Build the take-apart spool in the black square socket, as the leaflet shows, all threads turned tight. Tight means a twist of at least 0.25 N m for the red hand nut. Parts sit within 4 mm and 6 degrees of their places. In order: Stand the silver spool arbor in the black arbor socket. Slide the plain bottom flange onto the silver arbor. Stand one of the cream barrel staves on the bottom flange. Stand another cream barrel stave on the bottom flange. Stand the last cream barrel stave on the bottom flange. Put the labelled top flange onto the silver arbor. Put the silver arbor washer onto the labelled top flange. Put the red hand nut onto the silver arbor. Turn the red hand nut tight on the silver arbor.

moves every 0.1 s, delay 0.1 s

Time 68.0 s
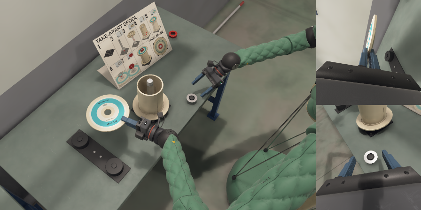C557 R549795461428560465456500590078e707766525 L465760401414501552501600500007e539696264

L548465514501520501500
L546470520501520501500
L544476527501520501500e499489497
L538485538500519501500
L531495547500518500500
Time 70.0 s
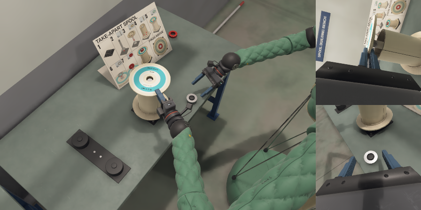C557 R549795461428560465456500590078e707766524 L498753430456500590500600500007e537698268

L501503501
L501503500
L501503500
L501503500
L501504500
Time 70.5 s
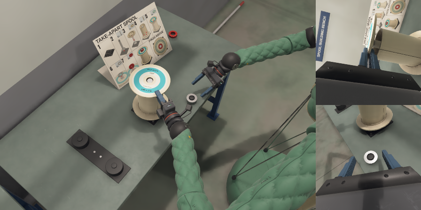C557 R549795461428560465456500590078e707766524 L498755430456499590500600501007e537699269

L501504501
L501503501
L501503500e496502506
L502503500
L501503501
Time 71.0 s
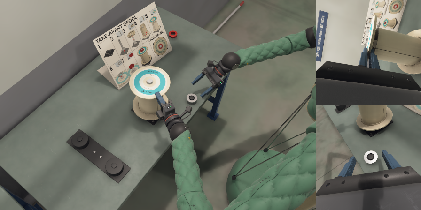C557 R549795461428560465456500590078e707766525 L498759430456500590500600500007e536700270

L501504501
L501504500
L501504500
L501503501
L501503501
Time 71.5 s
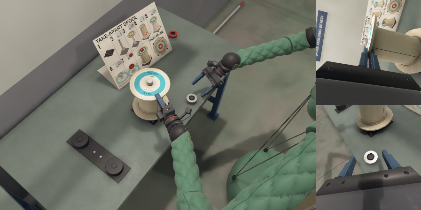C557 R549795461428560465456500590078e707766525 L498762430456500590500600500007e536701271

L501503501
L502502500
L501502500
L501502501
L501498500500500500500
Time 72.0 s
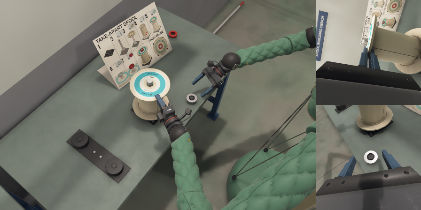C557 R549795461428560465456500590078e707766524 L498763430456498590499600502007e536702271

hold
hold
hold
hold
hold
L501499501499499500517
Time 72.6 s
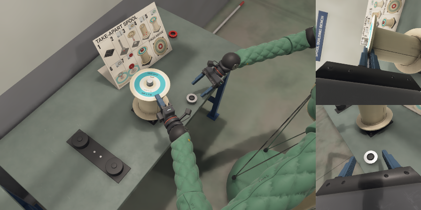C557 R549795461428560465456500590078e707766525 L498763430457499590500600501007e536702271

hold
hold
hold
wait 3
L502498500
hold
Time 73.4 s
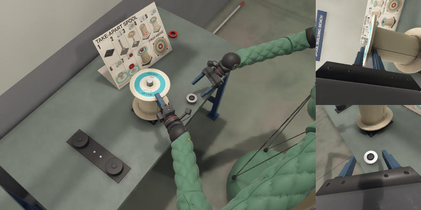C557 R549795461428560465456500590078e707766525 L498763430456500590500600500024e536702271

hold
L505498494
L509498486
L513498476
L514497468499500499500
L513495461495500497500
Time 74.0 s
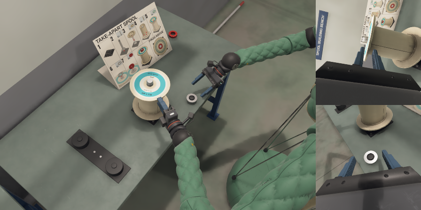C557 R549795461428560465456500590078e707766525 L501763423456500590500600500024e538700267

R501500500 L509493456491500496500
R497504499 L506491452488500495500
R493510497 L504490450487500494500
R489516495 L503490451486500493500
R488520494 L503490450485501492500
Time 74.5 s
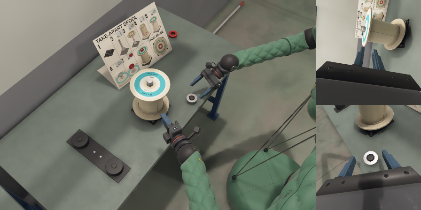C557 R546799459428560465456500590078e704768522 L504759396457523587510597479024e550676246

R489521495 L503490448485501492500
R493517498 L503490450486500493500
R498513499 L503490454486500494500
R501509500 L503490457487500494500
R501505500 L503492466490500495500
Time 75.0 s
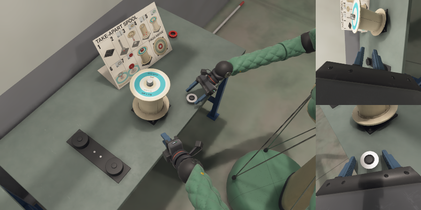C557 R542808458428560465456500590078e701770519 L505755371461549578522587456024e564653233

L503494476493500497500
R501500500 L502496488496501498500
L501497494
hold
R501498500500499500460
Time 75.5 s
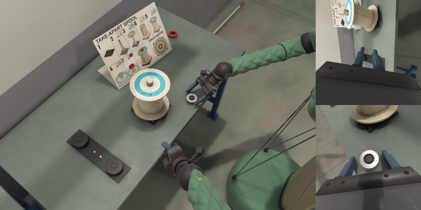C557 R542809458428560465456500590078e701770519 L505753364464556575525583450024e567646231

R501498500500499500460
R501498501500500500460
R502499500500500500460
R502499500500500501460 L501499500
R501498500500500501490
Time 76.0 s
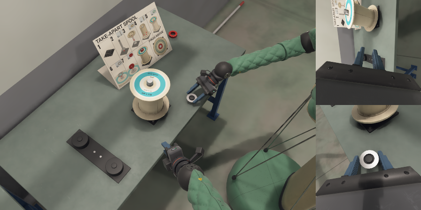C557 R542809458428560464455500589055e701770519 L505753364464556575525583450024e567646231

R501499500500500500490
R501499500500500500490
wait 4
R502491500
R502482500
R499469500e491496506
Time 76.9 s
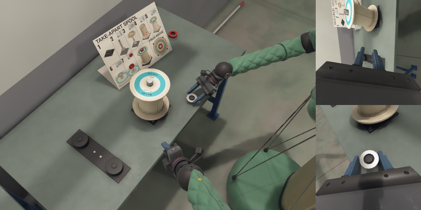C557 R542807458428560464455500590055e701770519 L505753364464556575525583450024e567646231

R495459499e486494508
R490450498
R487447497
R486445496500499500500
R484445496
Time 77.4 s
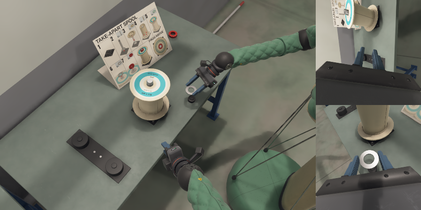C557 R539787457428560464456500590055e695767522 L505753364464556575525583450024e567646231

R481448496500499500500
R477450494e457490504
R471454493500499500500
R465460491500498500500
R458467490
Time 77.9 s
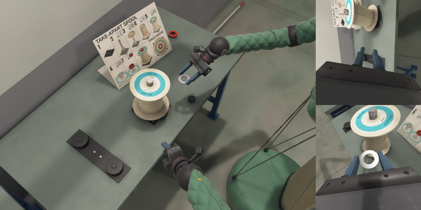C557 R525760453429560463454500589055e671762524 L505753364464556574525583450024e567646231

R454474489500498501500
R451480488500498501500
R451485488500498500500
R451489488500498500500
R456494490
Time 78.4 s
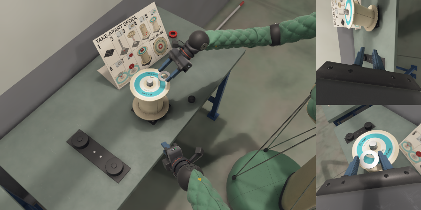C557 R499749447431560460450500587055e645755518 L505754363464556574525583450024e567646231

R473503494500499501500
R490510498
R501509501
R503503501
hold
